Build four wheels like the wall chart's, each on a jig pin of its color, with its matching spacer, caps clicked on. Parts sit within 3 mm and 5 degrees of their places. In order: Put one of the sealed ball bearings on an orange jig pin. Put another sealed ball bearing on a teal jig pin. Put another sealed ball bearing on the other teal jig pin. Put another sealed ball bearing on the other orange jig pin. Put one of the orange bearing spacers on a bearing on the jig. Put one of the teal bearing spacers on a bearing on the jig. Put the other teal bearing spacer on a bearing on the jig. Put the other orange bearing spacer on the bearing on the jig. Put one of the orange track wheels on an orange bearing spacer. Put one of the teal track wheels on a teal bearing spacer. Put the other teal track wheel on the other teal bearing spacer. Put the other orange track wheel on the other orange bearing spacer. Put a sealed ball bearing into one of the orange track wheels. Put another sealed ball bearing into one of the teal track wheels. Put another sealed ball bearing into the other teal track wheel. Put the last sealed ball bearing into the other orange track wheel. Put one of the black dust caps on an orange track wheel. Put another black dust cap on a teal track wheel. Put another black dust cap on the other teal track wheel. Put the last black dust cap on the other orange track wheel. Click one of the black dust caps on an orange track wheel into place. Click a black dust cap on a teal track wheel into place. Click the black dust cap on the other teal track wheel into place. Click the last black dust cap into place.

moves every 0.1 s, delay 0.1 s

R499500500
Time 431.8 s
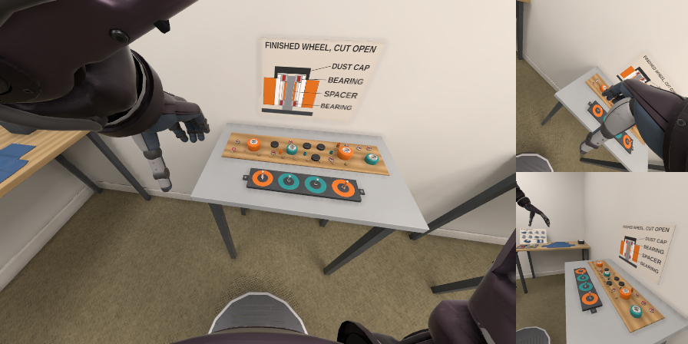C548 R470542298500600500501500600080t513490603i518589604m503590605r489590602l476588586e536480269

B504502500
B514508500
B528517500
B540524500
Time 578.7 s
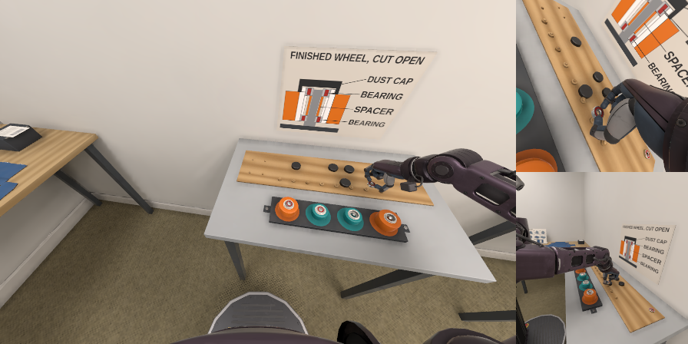C548 R588607333501600500463500593008t515524591i515553592m505537553r492534549l482534544e616554250

R460501457499487500500
R461501458499487500500t500504498r500501499l500501499
R469503467499489501500
R480506479499492501500
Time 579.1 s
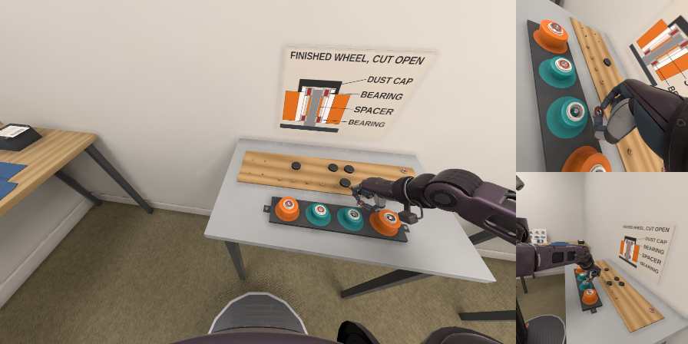C548 R573607316501600501447500585009t515524591i515553592m505537553r492535548l482534543e617550241

R490506490
Ri501493496r499501499
hold
hold
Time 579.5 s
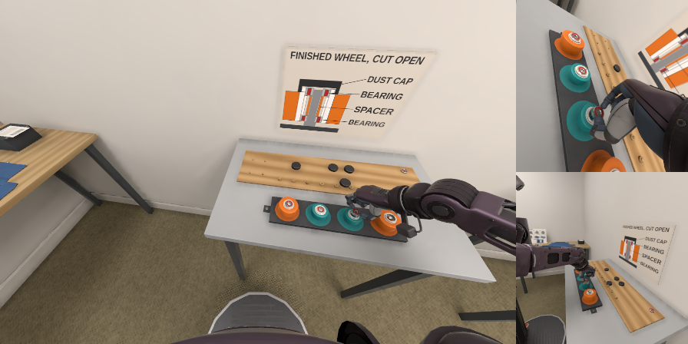C548 R569609312500600500443500582009t515524591i515552592m505537553r492536547l482535543e617550239

hold
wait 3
R499500501
hold
R499500501
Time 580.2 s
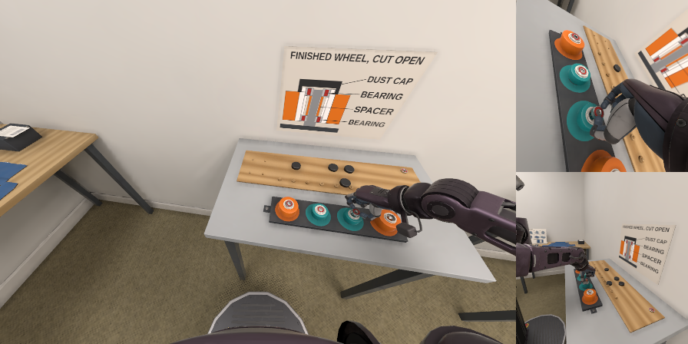C548 R569609312500600500443500582009t515524591i515552592m505537553r491536547l482535543e617550239

hold
hold
R499502500
R499505500
R499505500
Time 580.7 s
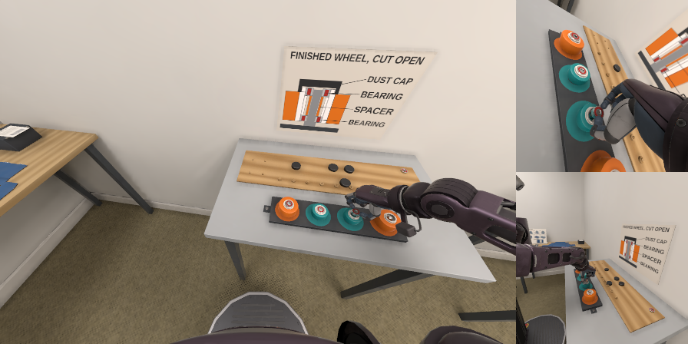C548 R570610313500600500443500582009t515524591i515552592m505537553r491536547l482535543e617550239

R499504500
R499503500
R499503500
hold
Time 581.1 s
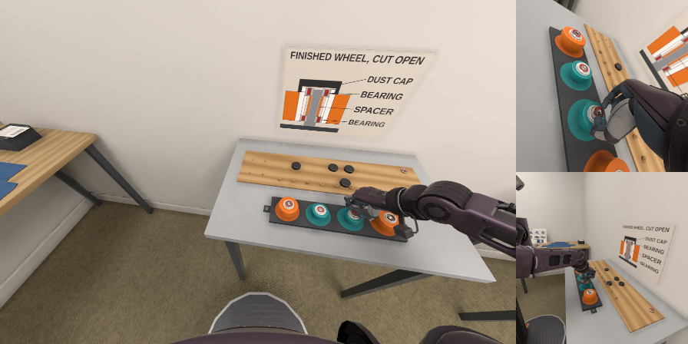C548 R570612313500600500443500582009t515524591i515552592m505537553r491536547l482535543e617550239

hold
hold
R499500500
hold
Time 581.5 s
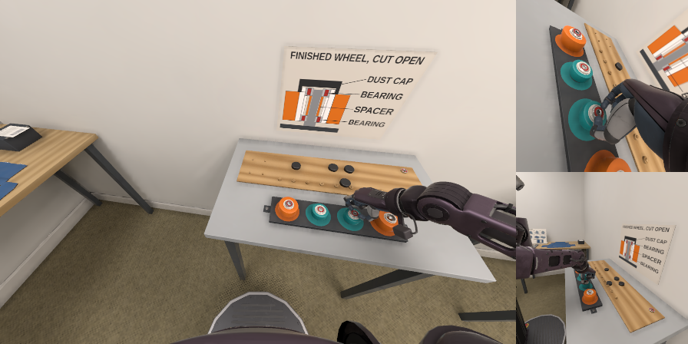C548 R570612313500600500443500582009t515523591i515552592m505537553r491536547l482535543e617550240

Rt500502499i501497499
Rt500499500i500499500
Rt500498500i500502500
Rt499495501i499505500
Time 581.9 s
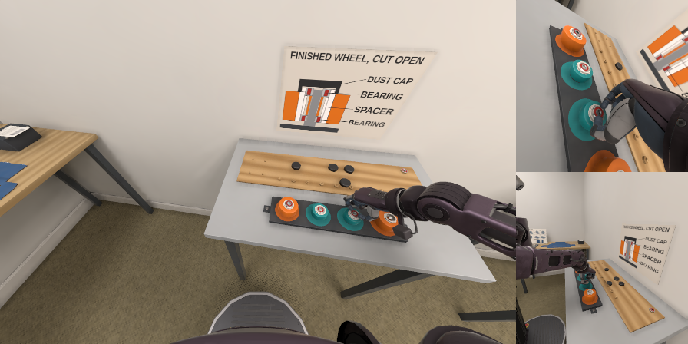C548 R570612313500600500443500582009t515523591i515552592m505537553r491536547l482535543e617550240

Rt499493500i499510500m500499502r500500501l500500501
Rt499496500m500500505r500497503l500498504
Rt500498499m500500506r500498505l500499503
Rm500500505r500499503l501498503
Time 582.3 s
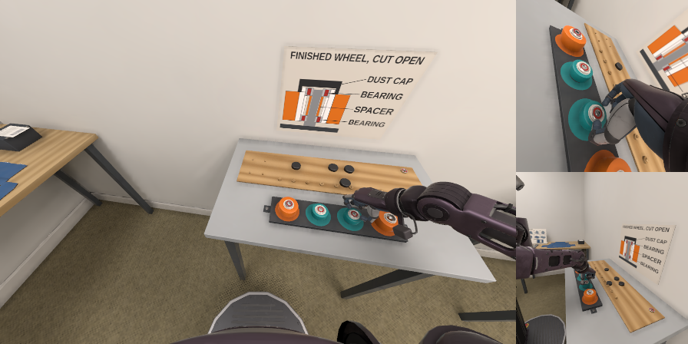C548 R570612313500600500443500582019t514517591i514561592m505537555r491535548l482534544e617550240

R501497501500502500500m500500505r500500502l501499504
R506491505500507500500r500500502
R517488512500512500500m500500502
R531491523500517500500r500500502
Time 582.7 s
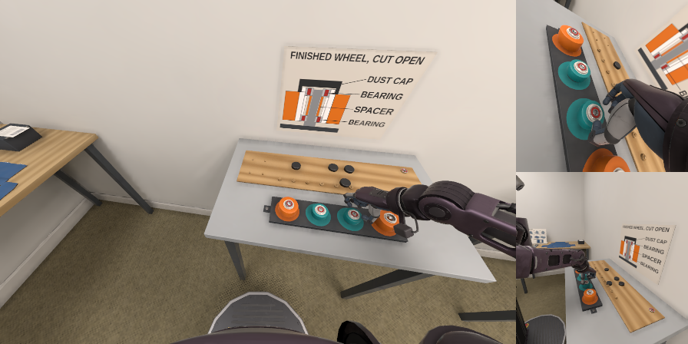C548 R571611313500600500447500585020t514517590i514562592m505537561r491534552l482532549e617550239

R541496530500519500500l500500501
R545499534500520500500r500500502
R546500534501520499500
R547500534501520499500
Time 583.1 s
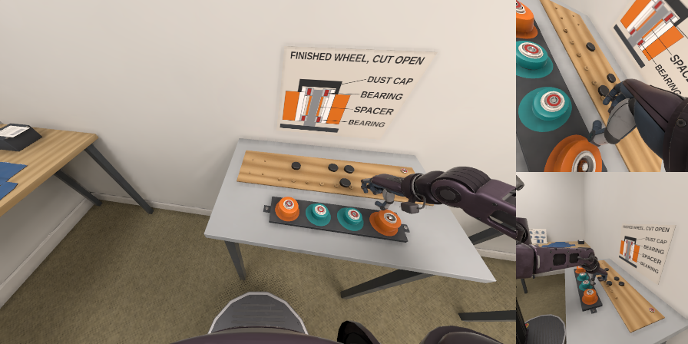C548 R586608324499600499469500595020t514517590i514562592m505537562r491533554l482532550e617551242

R547500533500520499500e499504520
R547499533500520499500e498503524
R547499533501520499500
R547500534501521499500
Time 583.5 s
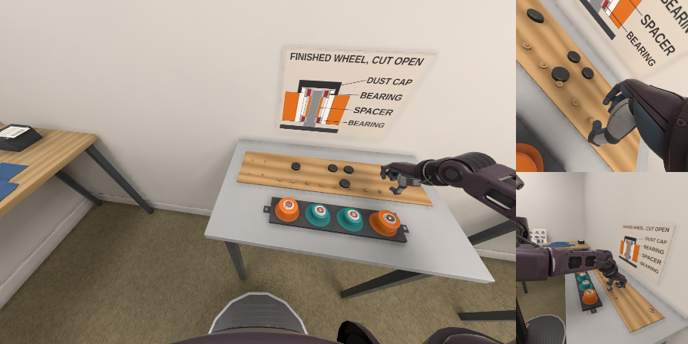C548 R605609338499600499497501600020t514517590i514562592m505537562r491534555l482532550e616554250

R547500534500521499500
R547500534500521499500
R545504532501520499500
R541511530501520498500
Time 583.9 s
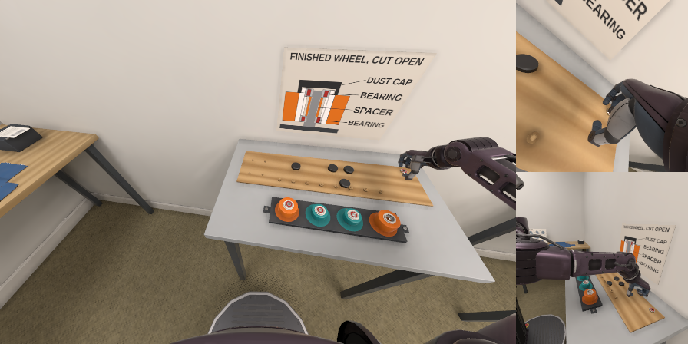C548 R625609352499600499526501597020t514517590i514562592m505537562r491534555l482532550e612556263

R531514522500517498500
R516514512500513498500
R505509504501507498500
R501504500501503499500
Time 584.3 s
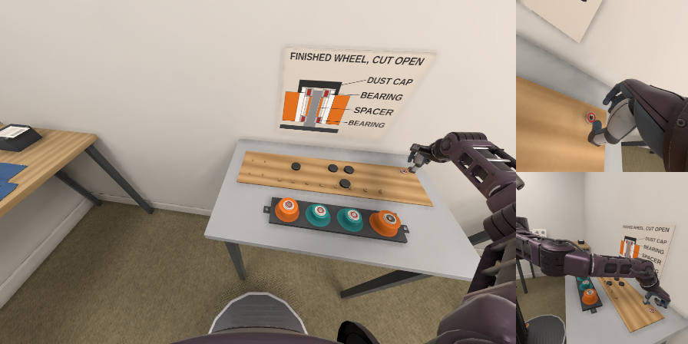C548 R638614361499600499548501588020t514517590i514562592m505537562r491534555l482532550e604560278

hold
hold
hold
hold
hold
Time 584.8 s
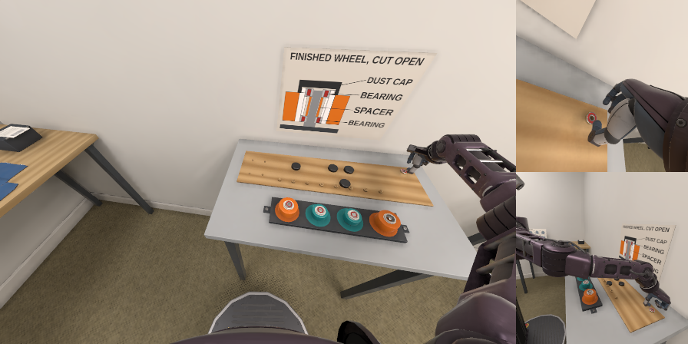C548 R638615361500600500550500586020t514517590i514562592m505537562r491534555l482532550e604561279

hold
hold
R498498498
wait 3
R500503498
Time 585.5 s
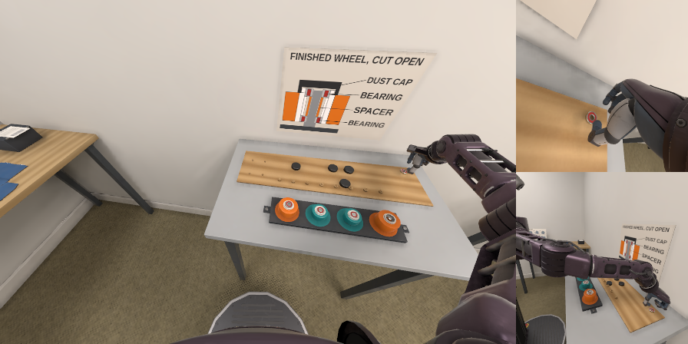C548 R638615361500600500550500586020t514517590i514562592m505537562r491534555l482532550e604561278

R500508497
R499512497
R499512499
R499509499
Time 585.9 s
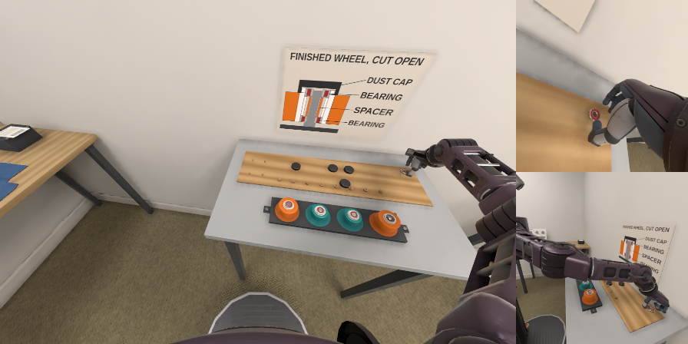C548 R638619361500600500550500586020t514517590i514562592m505537562r491534555l482532550e604562278

R498505500
hold
hold
hold
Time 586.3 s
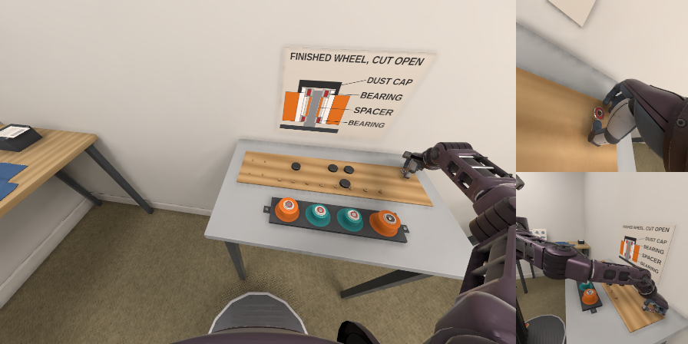C548 R638621361500600500550500587020t514517590i514562592m505537562r491534555l482532550e603564279

Rt500505500i500494500
hold
Ri501494500
Rt500502500i501494500
Ri501494500
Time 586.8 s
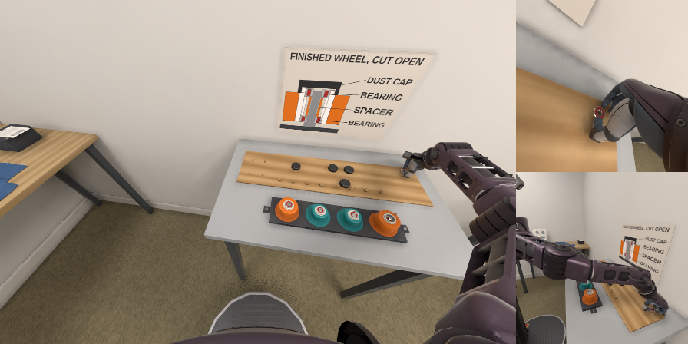C548 R638621361500600500550500587012t514521590i514556592m505537562r491534555l482532550e603564279

Rt500502500i500494500
Rt500501500i500499499
Rt500502499i500498498
Rt501503498i501496497m500500497r500500498l501500498
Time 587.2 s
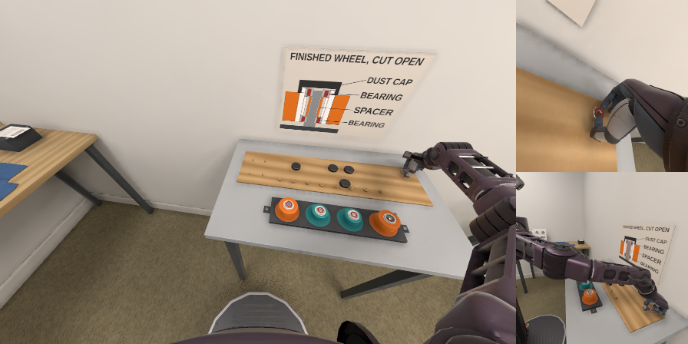C548 R638621361500600500550500586010t514522591i515552592m505537562r491534555l482532550e603564279

R499500499
R499495499500498500500t500504498i501494498r500500497
R499485498500495500500m500500497l501500498
R493475492500492500500r500500498
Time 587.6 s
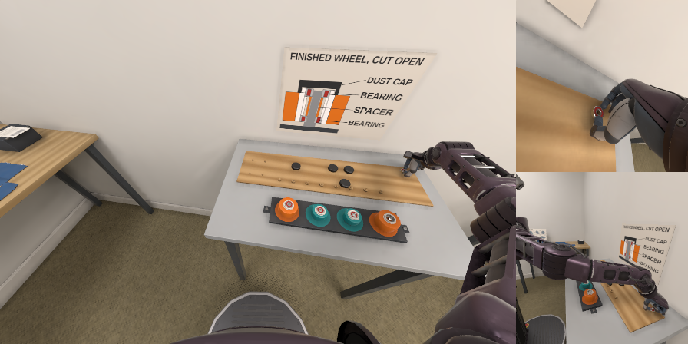C548 R638620361500600500548500587008t515523590i515552592m505537559r492533553l483532548e603564279

R482467481500489500500i501493497m500500497r500500498l500500498
R473468469500487500500
R465476460500485500500m500500498r500500498l500500498
R461486456500485500500
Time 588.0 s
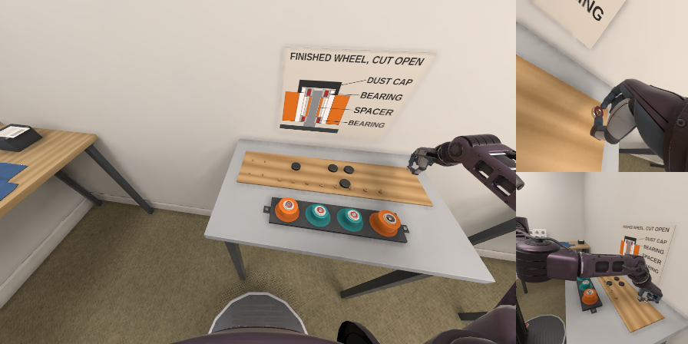C548 R631608352501600500534500594008t514524590i515552592m505537556r492533551l482532546e610558267

R459493455499485501500m500500498r500501498l500501498
R460497456499486501500
R459499455499486501500
R459500455499485501500m500501499r500501499l500501499
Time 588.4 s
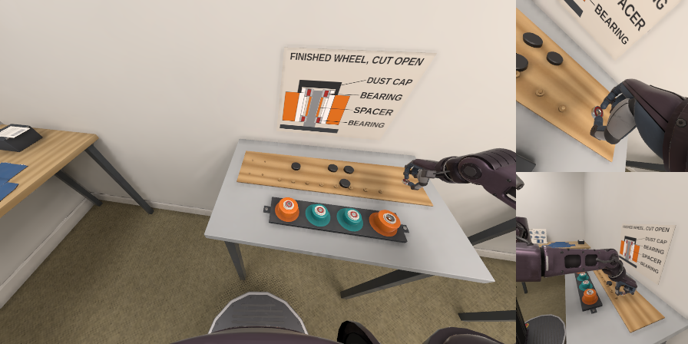C548 R616606334501600500515499599008t514524591i515552592m505537554r492534549l482533544e616552247

R459501455499485501500e501488462
R461501457499486501500e499491464
R462501459500486501500
R469503467500487501500r500501499l500501500
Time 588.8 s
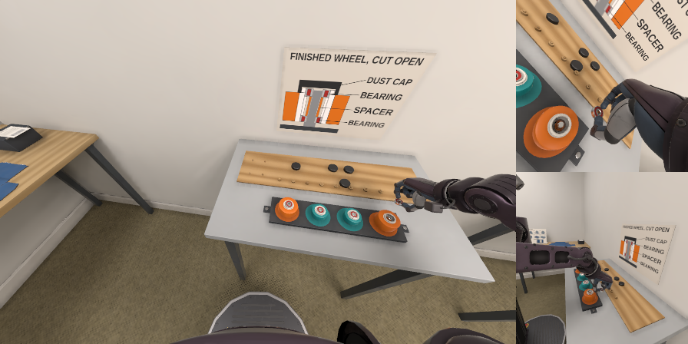C548 R600606316501600500495500600009t514524591i515552592m505538553r492535548l482534543e617547231

R480506479499491501500
R490506491499495501500
R496503497
R498501499499499501500
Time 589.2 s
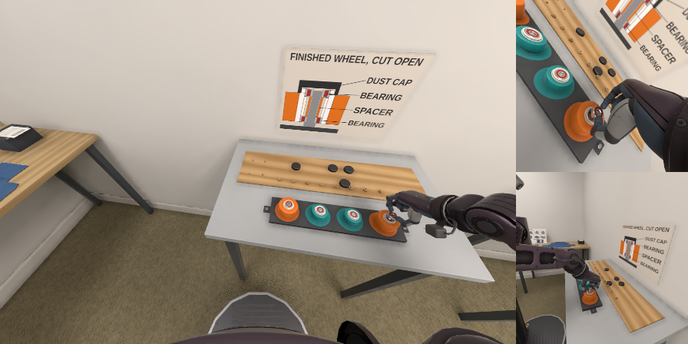C548 R593608309501600500483500599009t514524591i515552592m505538553r492536547l481535543e616545224

hold
hold
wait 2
R499500501
R499500502
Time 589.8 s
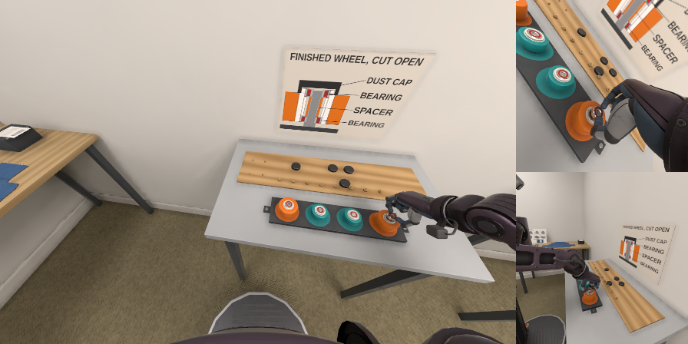C548 R593608308500600500483500599009t514524591i515552592m505538553r492536547l481535543e616545224

hold
R499500501
hold
hold
R500500500505500498500
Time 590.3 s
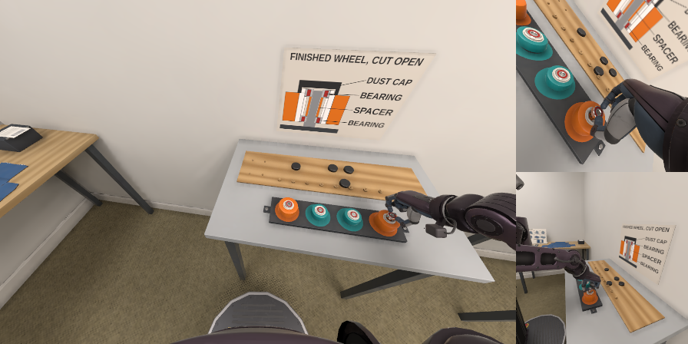C548 R593608309500600500483500599009t514524591i515552592m505538553r492536547l481535543e616545225

R500500499509500497500
R500502498507500498500
R499504500
R499505501
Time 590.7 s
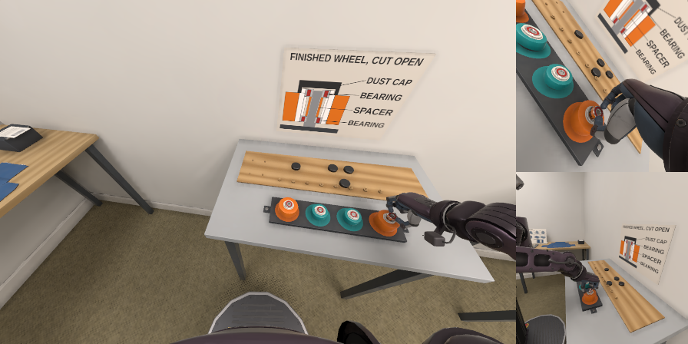C548 R594609309502600508483492598009t514524591i515552592m505538553r492536547l481535543e615545222

R499504501
R499503500
R499503500
hold
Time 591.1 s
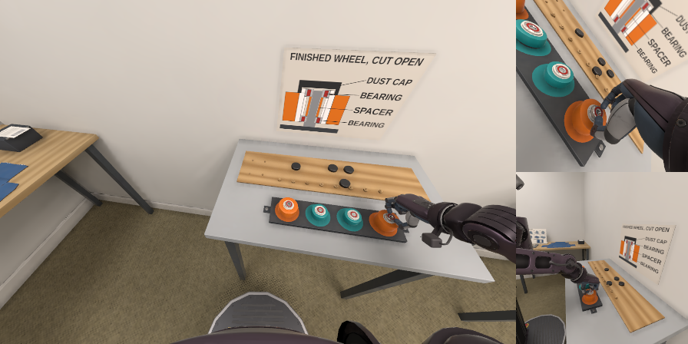C548 R594610309502600508483492598009t514524590i515552592m505538553r492536547l481535543e615545223

hold
hold
hold
Rt499502499i501496498
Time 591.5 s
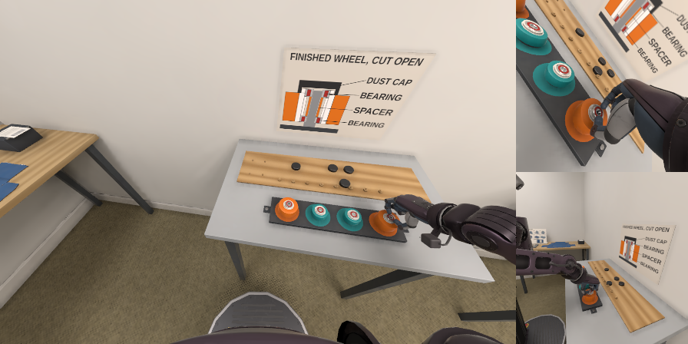C548 R594611309502600508483492598009t515524591i515552592m505538553r492536547l481535543e615545223

Rt500500499i500499500
Rt500498500i500502500
Rt500495500i500505500
Rt499492501i499510499m500499502r500500501l500500501
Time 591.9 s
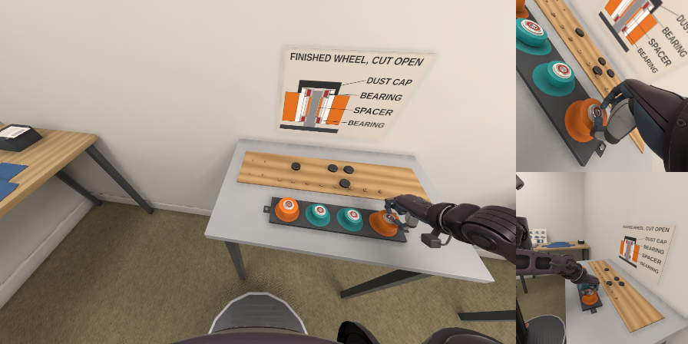C548 R594611309502600508483492598010t514523590i515553592m505538553r492536547l481535543e615545223

Rt499496500i499507499m500499506r500497503l500500503
Rm500498506r500498505l500499503
Rm500500505r500499503l501498505
R499497500499500500500m500500504r500500502l501498503
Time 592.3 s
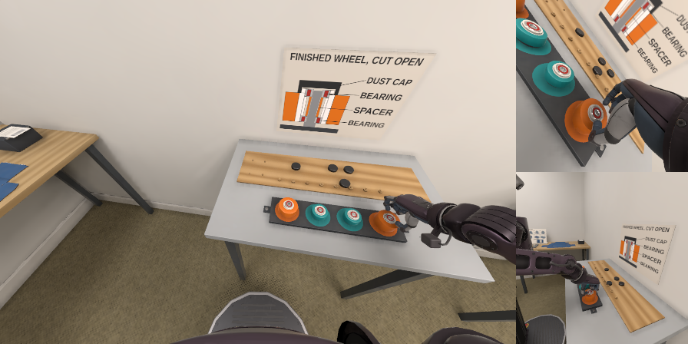C548 R594611309502600508483492598019t514517591i514561591m505536559r492533551l481534546e615545223

R499491501496500501500r500500502l501499502
R499487501494500501500l500500502
R499485501494500502500r500500502
R499488501496500501500r500500502l500500501
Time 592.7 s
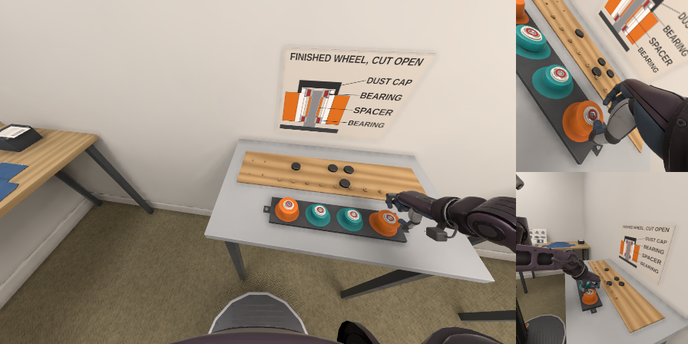C548 R594607309501600503483498599019t513517590i514561591m505536562r492534553l482533549e616545223

hold
Rr500500501
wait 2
Rt500500501i500501502m500500501
Rt501496506i500507508m499501510
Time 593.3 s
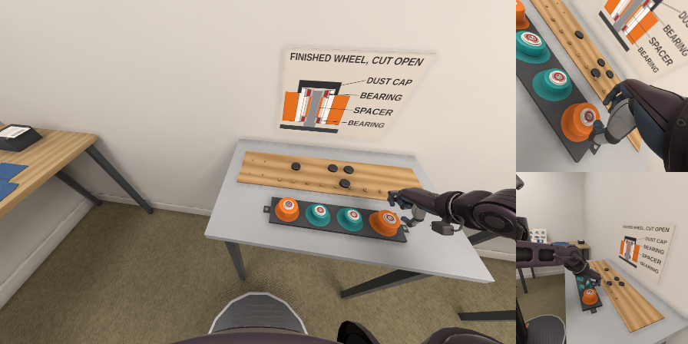C548 R594605309500600500483500599019t513517590i514561592m505536562r492533555l482533550e616544224

Rt501486513i501517513m499508527
Rt501477512i505523510m499532539
Rt500477506i504517504m501550531
Rt498486500i505509500m501538515
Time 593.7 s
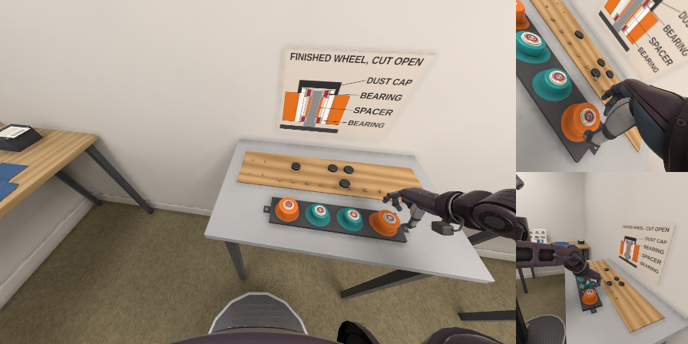C548 R594605309500600500483500599058t515499605i516584605m504555599r492533555l482533550e616544224

Rm501524501
Rm500510499
hold
R495498500500498500500t500511501i500488500m500488500
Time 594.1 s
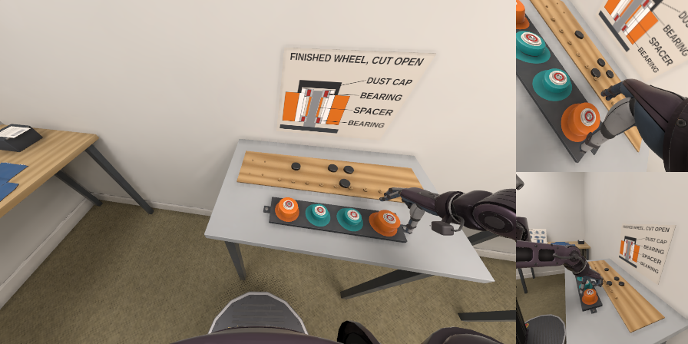C548 R594605309500600500483500599080t513490603i520587605m505589605r492533555l482533550e616544224

R490495501500493500500m500488500
R480494503500488500500t500514501i500490500m500488500
R467495506500485500500t500511500i500490500m500488500
R456498507499483500500t500511500i500488500m500488500
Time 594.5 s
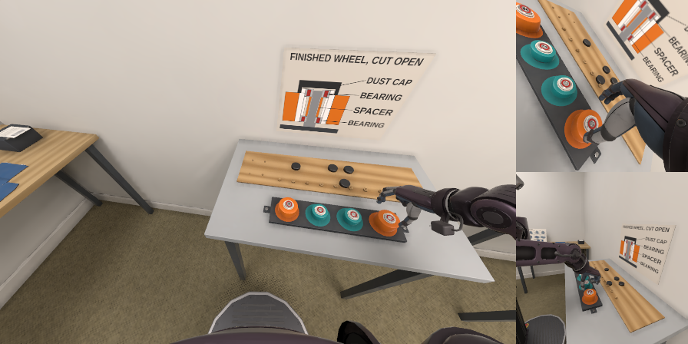C548 R588603310500600500472500596059t513503605i520574606m505576605r492533555l482533550e616545225

R451499507499482500500t500511500i500490500m500488500
R450500507500481500500t500511500i500488500m500488500
R449500507500481501500t500510500i500487500m500488500
R450500508500481501500t500510500i500487500m500488500
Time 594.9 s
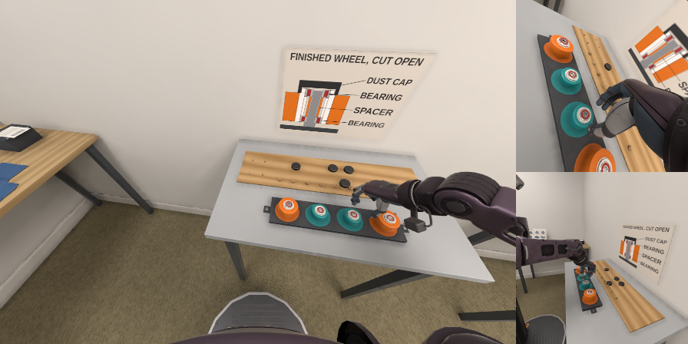C548 R569603312501600500448500585030t513517605i520559606m505560605r492533555l482533550e617548236

R451500508500482500500t500511500i500493500m500494500
R449500508500482500500t500505500i500496500m500495500
R449500507500482500500t500505500e490513545
R450500507500482500500t500505499i500497499m500496499e486511546
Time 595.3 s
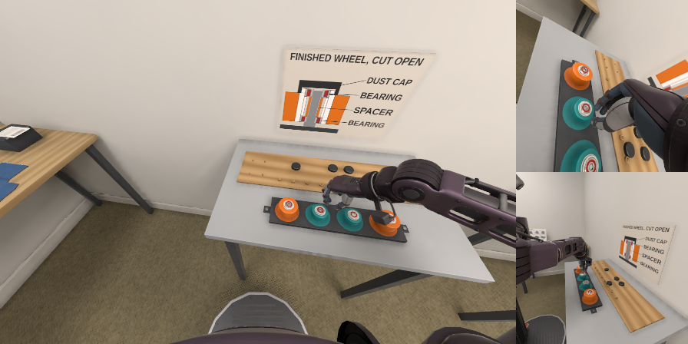C548 R548603315500600500428501569010t513527605i520549606m505550606r492533555l482533550e615555253

R451499507500482500500t500502499i500500499m500500499e483508546
R453500506500482501500
R458502506500482501500m500501500
R468504504500484501500
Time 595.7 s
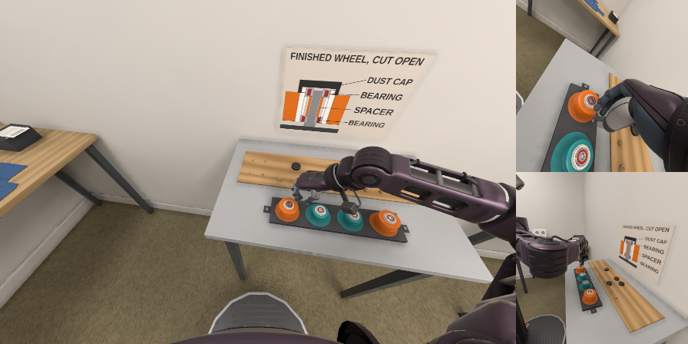C548 R529603318500600500412501548007t513529604i520549605m505549605r492533555l482533550e608558272

R480505502501488500500
R491504500501494500500
hold
hold
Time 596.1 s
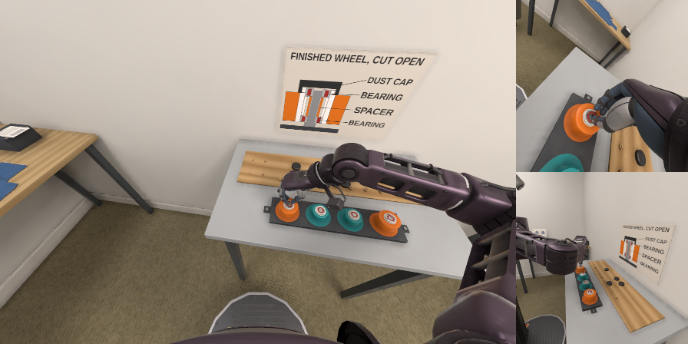C548 R522605319500600500406500535007t513529604i520549605m505549605r492533555l482533550e603561281

R499500500500500500500
R499500500
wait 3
R499499498
hold
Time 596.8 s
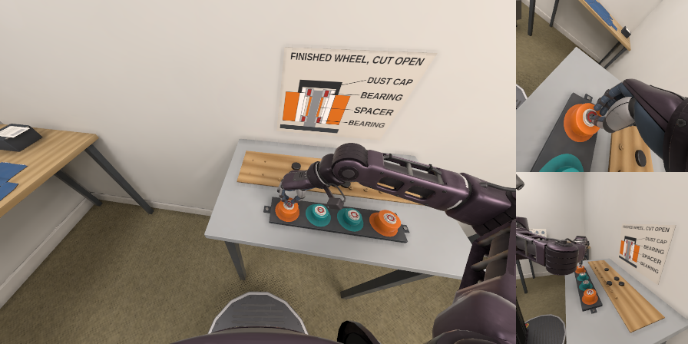C548 R522605319500600500406500535007t513529604i520549605m505549605r492533555l482533550e602561281

hold
hold
R500501500
R500503499
R499504499
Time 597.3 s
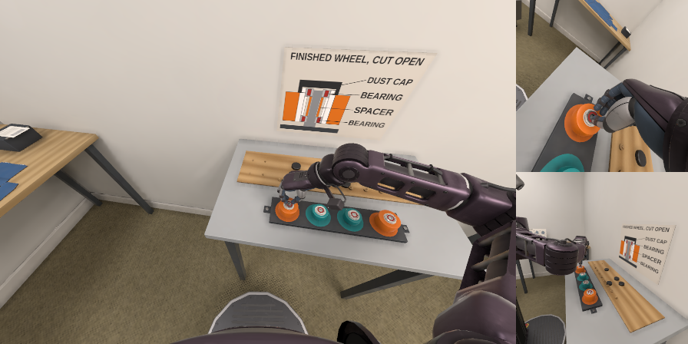C548 R522605319500600500406500535007t513529604i520549605m505549605r492533555l482533550e603561280

R499505499
R499505500
R499505500
R499502499
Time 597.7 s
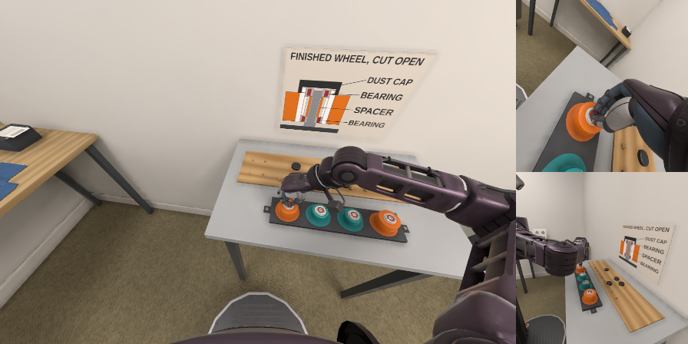C548 R522607319500600500406500535007t513529604i520549605m505549605r492533555l482533550e603562280

R499498499
R499495499t500502500m500499500
R499493500t500507498i499497499m500497499r500501498l500500498
R499493500t501508498m500497499r500500497l501500498
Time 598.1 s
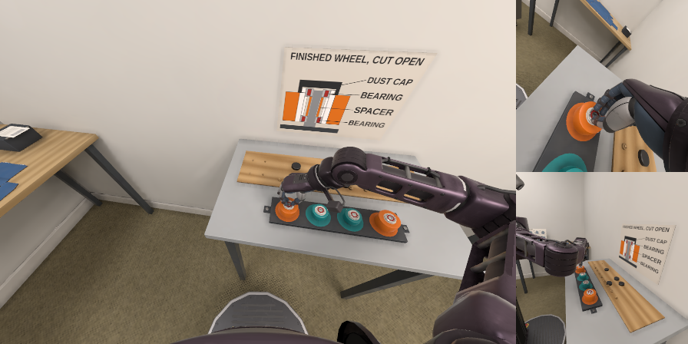C548 R522607319500600500406500535007t513529604i520549605m505549605r492533555l482533550e603562280

R499494500t500498501i500501501m500501501r500500501l500500501
R499494499i501502501
R499494499
R499493499m500501500
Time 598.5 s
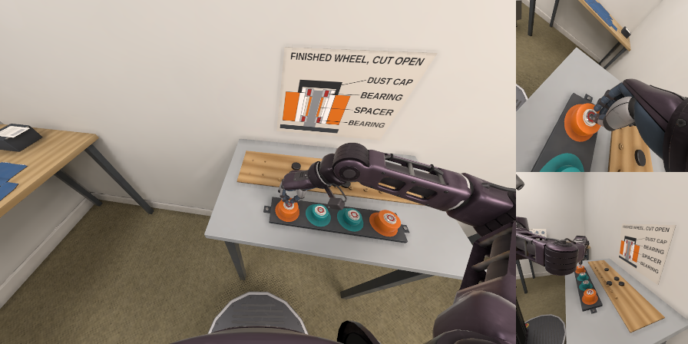C548 R522604319500600500406500535004t513532604i520549605m505548605r492534555l482533550e603561280

R499493500
R499494500
R499494500
R499494499
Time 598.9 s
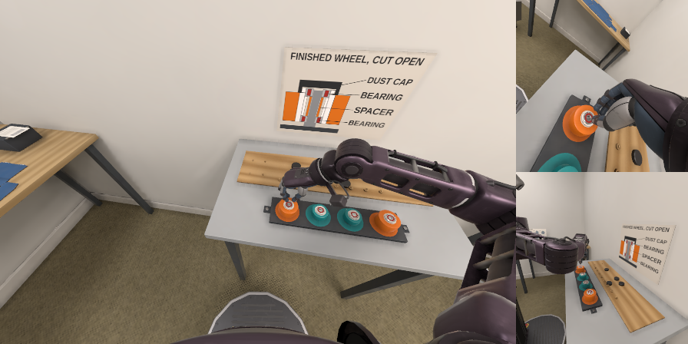C548 R522601319500600500406500535007t513530605i520549605m505549605r492534555l482533550e603560281

R499494499
R499495499
R499496500
hold
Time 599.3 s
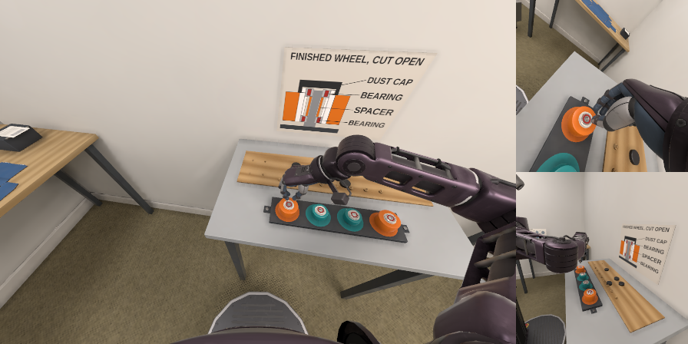C548 R522599318500600500406500535007t513530605i520549605m505549605r492534555l482533550e603559281

hold
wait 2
R505500505500504500500t500489500i500511500m500510500
R513500512500509500500t500480500i500520500m500520500
R524500523500513500500
